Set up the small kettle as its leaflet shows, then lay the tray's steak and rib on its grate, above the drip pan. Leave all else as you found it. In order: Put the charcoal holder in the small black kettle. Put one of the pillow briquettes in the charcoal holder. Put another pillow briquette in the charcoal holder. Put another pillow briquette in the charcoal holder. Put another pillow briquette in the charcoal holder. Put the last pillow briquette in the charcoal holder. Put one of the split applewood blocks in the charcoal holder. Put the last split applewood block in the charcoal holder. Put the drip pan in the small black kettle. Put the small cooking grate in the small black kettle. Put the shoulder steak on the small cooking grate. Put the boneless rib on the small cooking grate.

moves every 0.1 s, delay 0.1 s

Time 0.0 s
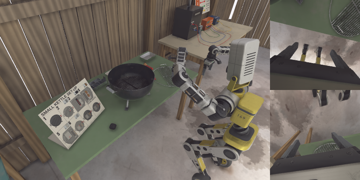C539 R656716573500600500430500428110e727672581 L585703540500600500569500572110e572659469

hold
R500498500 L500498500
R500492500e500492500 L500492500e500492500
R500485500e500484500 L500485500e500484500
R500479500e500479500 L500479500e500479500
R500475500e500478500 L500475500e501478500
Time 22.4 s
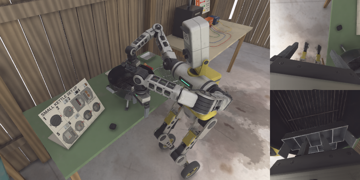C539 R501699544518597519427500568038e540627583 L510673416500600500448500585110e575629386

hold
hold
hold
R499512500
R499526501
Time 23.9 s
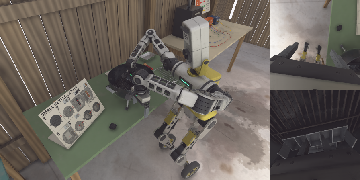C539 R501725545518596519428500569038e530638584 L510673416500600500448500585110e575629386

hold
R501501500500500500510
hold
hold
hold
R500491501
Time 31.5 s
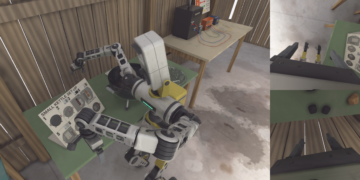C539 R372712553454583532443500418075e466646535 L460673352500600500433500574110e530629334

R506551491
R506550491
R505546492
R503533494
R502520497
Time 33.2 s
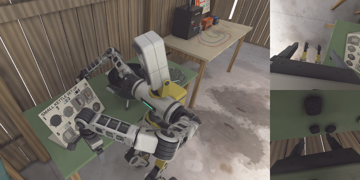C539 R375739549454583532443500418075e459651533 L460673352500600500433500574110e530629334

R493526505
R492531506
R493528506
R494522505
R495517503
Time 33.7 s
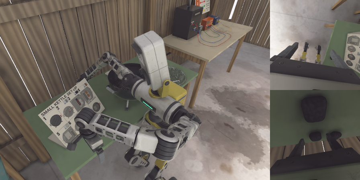C539 R371753552454583532443500418075e450660528 L460673352500600500433500574110e530629334

R497511502
R499507501
hold
hold
hold
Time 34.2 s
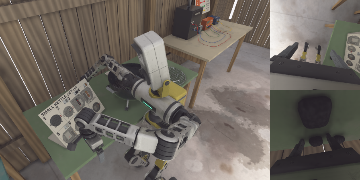C539 R370757552454583532443500418075e448662527 L460673352500600500433500574110e530629334

R500500500500500500460
R500500500500500500460
R500500500500500500460
R500500500500500500490
R503491500499500499490
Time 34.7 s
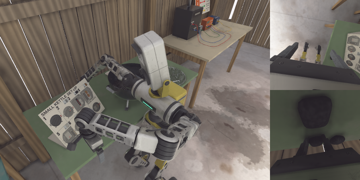C539 R371757552454583532443500418044e448662527 L460673352500600500433500574110e530629334

R509476499498500497490
R520466498497499495500e527477515
R532465497495499491500
R541468496492499488500
R545470495491499487500
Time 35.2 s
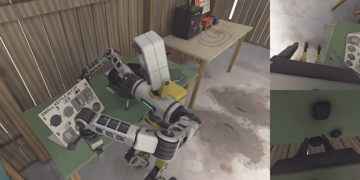C539 R384741552464590525444501417044e462650534 L460673352500600500433500574110e530629334

R546470495491499487500
R546470493492499487500
R544469488492499487500
R541468483491499486500
R539467478491499486500e525486499
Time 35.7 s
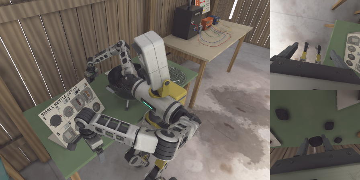C539 R408724547487599510446502416044e480638536 L460673352500600500433500574110e530629334

R538466475491499487500
R536466473491499487500
R534466471491499486500
R530466467492499486500
R525467463492499486500
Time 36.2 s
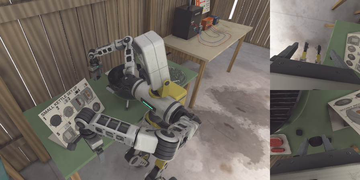C539 R427705532511599495448502414044e490630534 L460673352500600500433500574110e530629334

R521467459491500486500e501500500
R519468457491500486500e498504502
R518469458491499487500
R517470459492499487500
R513474465493499489500
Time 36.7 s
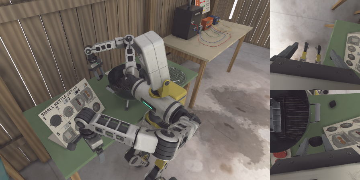C539 R438688510535592482450502413044e489628533 L460673352500600500433500574110e530629334

R509483476495500492500
R505491487497500495500
R502496495
hold
hold
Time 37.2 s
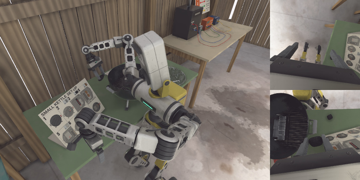C539 R441683503542588478451502413044e487628532 L460673352500600500433500574110e530629334

B498500499
B491500491
B478500478
L501499502 B463501463
B451502451
R502500502 L501499502 B445503445
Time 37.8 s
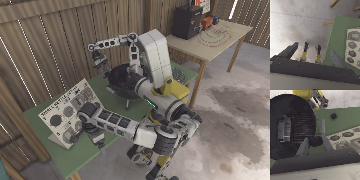C539 R455683518540588475444502417044e508628547 L462674366500600500439500579110e531629345

B445503444
L500500500 B449503449
B458502458
B472501471
R498500498 L499501498 B487500486
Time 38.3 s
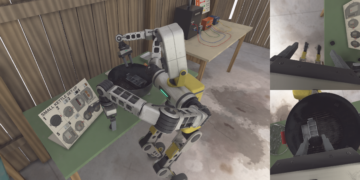C539 R494683550534588467429501429044e548628566 L473673398500600500455500589110e535629364

R497500497
hold
hold
hold
hold
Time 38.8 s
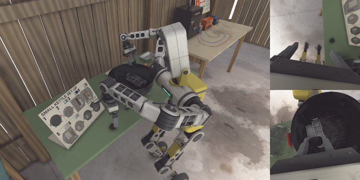C539 R496683550534588467428502430044e549628566 L473673400500600500456500590110e535629364

hold
R509511488496500496500
R518523477491499493500
R523529471489499491500
R524530469489499490500
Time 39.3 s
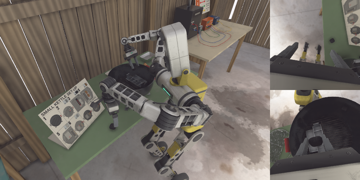C539 R503691543542581459429501429044e550630567 L473673400500600500456500590110e535629364

R523529469489499490500
R520526473490499491500
R515519480492499494500
R510512487495500496500
R505505494
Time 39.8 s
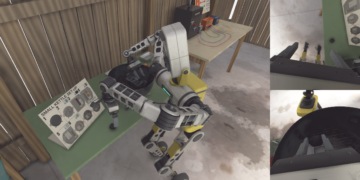C539 R513703530554566448430500428044e547635570 L473673400500600500456500590110e535629364

hold
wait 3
R499500500
hold
R499501500
hold
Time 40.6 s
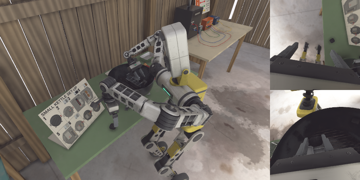C539 R513704530554566448430500428044e546635570 L473673400500600500456500590110e535629364

hold
hold
R500511500
R500523500
R500526500
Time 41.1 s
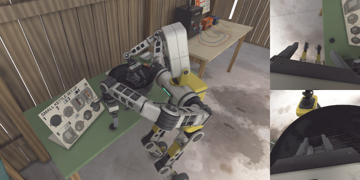C539 R513709530554566447430500428044e544636571 L473673400500600500456500590110e535629364

R500523500
R500519501
R500514501
R500509500
R500505500
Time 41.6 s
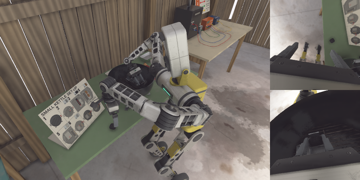C539 R513718530554566448430500428044e540639573 L473673400500600500456500590110e535629364

R500503500
hold
hold
R500500500500499500515
hold
hold
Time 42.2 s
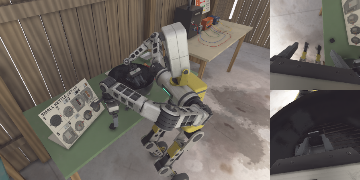C539 R513719530555566448431501428059e539640573 L473673400500600500456500590110e535629364

hold
R500497500500501500500
R498483501500502500500
R494469504500504500500
R487466509501508500500
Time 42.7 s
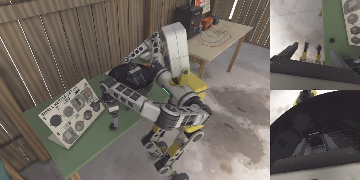C539 R512712531553566446428501430059e543637572 L473673400500600500456500590110e535629364

R480470514501513499500
R474474518501516499500
R472477520501518499500e499493497
R471479521502519499500
R471479521502519499500
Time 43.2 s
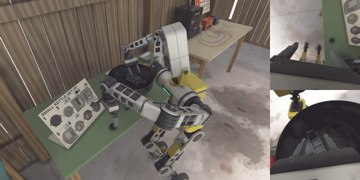C539 R498697540536567435411503455059e545633570 L473673400500600500456500590110e535629364

R471479521501519499500
R471479521501518499500
R470480521502518499500
R470482521502519499500
R469487523502519499500
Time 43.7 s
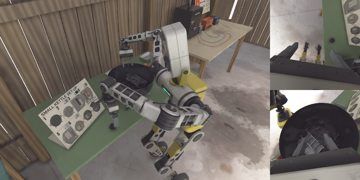C539 R481686551513569429401506488059e541632569 L473673400500600500456500590110e535629364

R468492525502518499500
R466497526502518499500
R466500526502519500500
R466501526502519500500e482503501
R466501527502519499500
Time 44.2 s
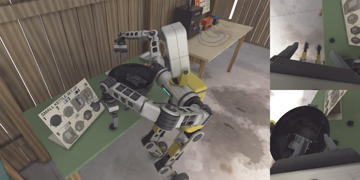C539 R463684565489571431403507524059e532634570 L473673400500600500456500590110e535629364

R467504526502519499500
R469508525502519499500
R473516522502518499500
R477525519503518500500
R481532516503519500500
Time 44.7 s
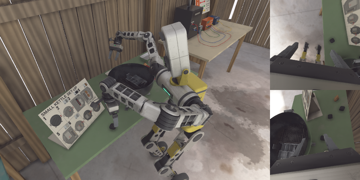C539 R447691578467574441417508556059e524639571 L473673400500600500456500590110e535629364

R483535514502519499500
R484535513502518499500
R486533513502516499500
R490524510502512500500
R493514506501508500500
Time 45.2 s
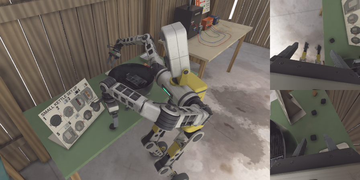C539 R439708584452576456438507578059e522643572 L473673400500600500456500590110e535629364

R497507502501504500500
hold
hold
R500499501500500500500
hold
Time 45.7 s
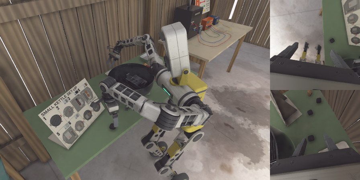C539 R438709585451577458441506581059e522643572 L473673400500600500456500590110e535629364

R500500500
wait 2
B504500504
B515500515
B530501530
R497501497 B544502543
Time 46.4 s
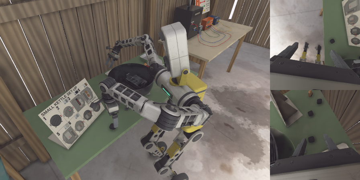C539 R431709579452576457439506579059e512643567 L472673396499600500454500589110e534629359

L499502497 B553502551
B556502555
B554503554
B547503547
B535502536
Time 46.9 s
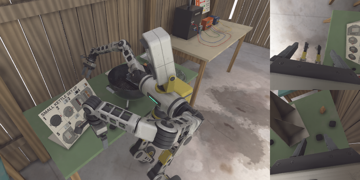C539 R385710533462577448424506565059e467643537 L461674361500600500437500578110e530629338

B520500521
L501498503
R502500503 L500498503
hold
hold
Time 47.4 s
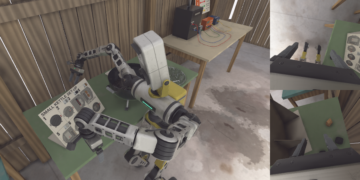C539 R375710521464577446421506561059e460643531 L460673353500600500433500574110e529629335

hold
hold
hold
R494510507501507500515
R488519514502514500500
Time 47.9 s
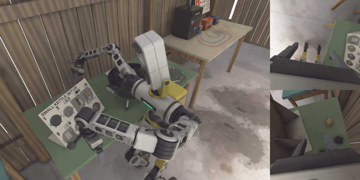C539 R374711522462577448424506564065e460644531 L460673352500600500433500574110e529629335

R485525518502517499500
R485526519502519500500
R485527519502519500500
R485526520502519500500
R484526520502519499500
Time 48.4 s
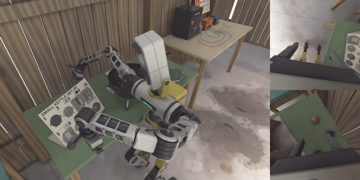C539 R366725532448578467450504587074e455649530 L460673352500600500433500574110e529629335

R485526520502519499500
R486525519503519500500
R487523518503517500500
R491517513502513500500
R494511509501508500500
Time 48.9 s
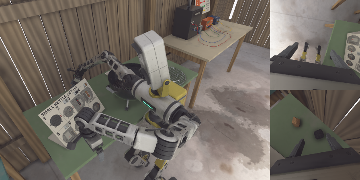C539 R358738541441580487480501598074e448656527 L460673352500600500433500574110e529629335

R497505504501504500500
hold
R501500500
hold
R499503500
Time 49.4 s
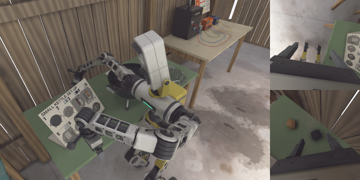C539 R358739542441580490483500599074e448657526 L460673352500600500433500574110e529629335

R496518499
R493533498
R492536498500501500500
R493530499
R496520500
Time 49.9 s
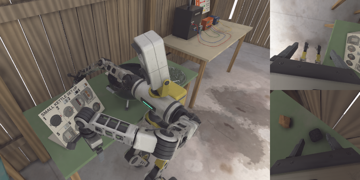C539 R354753541441580490484500599074e443671522 L460673352500600500433500574110e529629335

R498512500
R499506500
R500502500
hold
hold
hold
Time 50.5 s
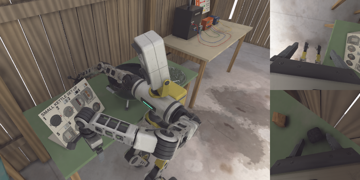C539 R354757541441580491484500599074e442674521 L460673352500600500433500574110e529629335

hold
R501500501
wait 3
R500500500500500500460
R500500500500500500460
R500501500500500500460
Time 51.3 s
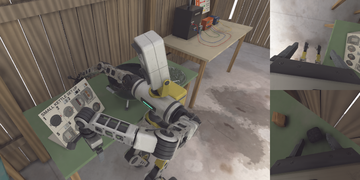C539 R354757542441580491484500599049e442674521 L460673352500600500433500574110e529629335

R500501500500500500490
R502492498500500499490
R504476496500500498490
R507462493500501495500
R512458487499501491500
